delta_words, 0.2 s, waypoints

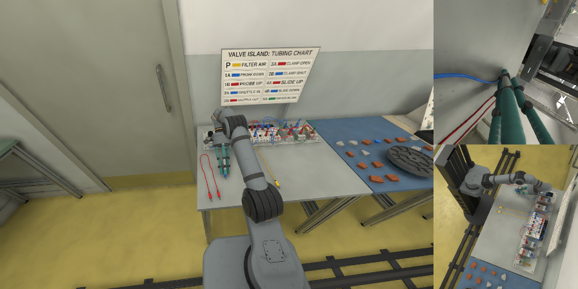R 42 613 436, 9 58 -81, 89 -41 -19, 24. Base. Head -5 44. Camera 635, 0 69 72, 100 0 0

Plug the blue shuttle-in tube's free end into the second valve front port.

R down 1 tipaway 0 close 24 B500500500
